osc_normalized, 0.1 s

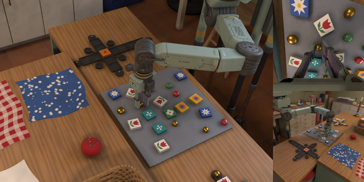R 742 35 30, 0 0 -100, -100 5 0, 19. Camera 1446 625 1054, -52 -45 -73, -70 72 5

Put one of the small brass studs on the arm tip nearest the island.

[0.001, -0.005, 0.060, 0.001, 0.000, -0.013, 0.99]
